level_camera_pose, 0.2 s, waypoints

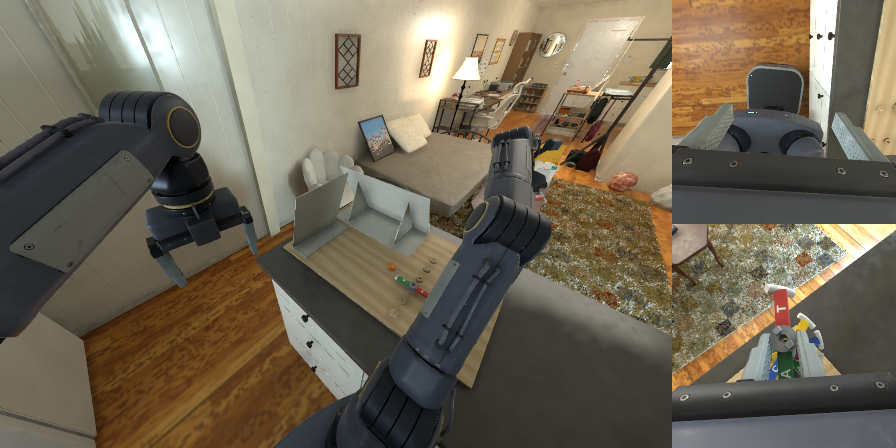R 566 357 574, 63 76 14, 21 0 -98, 27. L -203 293 265, 0 100 0, 80 0 60, 110. Base. Camera 700, 0 62 78, 100 0 0
R641589394563576514521500402027 L449573316500600500580500560110 B500500500

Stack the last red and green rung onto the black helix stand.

R641592393563576513520500402000
